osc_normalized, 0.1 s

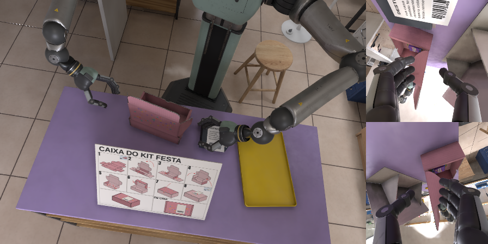R 609 -240 996, -2 76 -65, -98 12 17, 51, tips 0 -35 145, 23 34 147, 0 34 147, -23 34 147. L 581 157 994, 9 -74 -66, 95 26 -17, 51, tips 0 35 145, 23 -34 146, 0 -34 147, -23 -34 147. Base. Camera 1018 170 1899, -44 -10 -89, -42 90 10

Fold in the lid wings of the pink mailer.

[0.015, 0.035, -0.038, 0.044, -0.061, 0.070, 0.17, 0.000, 0.000, 0.000, 0.000, 0.000, 0.000, 0.000, 0.000, 0.000, 0.000, 0.000, 0.000, 0.023, -0.034, -0.038, -0.036, -0.068, -0.076, 0.18, 0.000, 0.000, 0.000, 0.000, 0.000, 0.000, 0.000, 0.000, 0.000, 0.000, 0.000, 0.000, 0.000, 0.000, 0.000]
